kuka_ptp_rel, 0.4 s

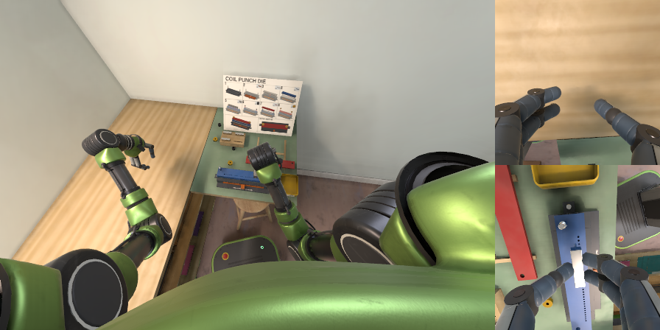R joints -20 -4 133 -23 -97 -149, 426 -137 125, -3 2 -100, -94 34 3, 8, tips 0 -12 145, 12 13 147, -12 14 146. L joints 21 20 101 30 -93 138, 590 357 126, 0 0 -100, 87 -50 0, 40, tips 0 29 145, 12 -28 147, -12 -29 146. Torso joints 601. Base. Head -12 60. Camera 97 -13 790, 49 -10 -87, -21 -98 0

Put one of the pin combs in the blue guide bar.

R: PTP_REL {A1 0.09, A2 -0.62, A3 -0.46, A4 0.24, A5 0.80, A6 0.38}
R: GRIP(0.0)
L: PTP_REL {A1 0.00, A2 -0.04, A3 0.11, A4 0.00, A5 -0.04, A6 0.02}
L: GRIP(40.0)
